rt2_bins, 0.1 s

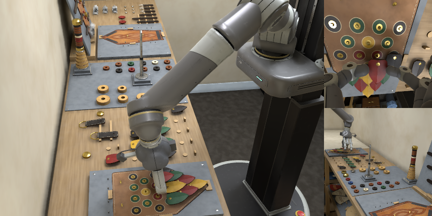R 591 247 52, -18 -9 -98, -20 -97 13, 34, tips 0 -30 158, 30 116 164, 0 27 160, -30 116 164. Base. Camera 864 953 861, -30 -75 -59, -93 36 2

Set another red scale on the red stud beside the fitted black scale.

0 128 128 124 128 128 128 205 128 128 128 128 128 128 128 128 128 128 128 128 128 128 128
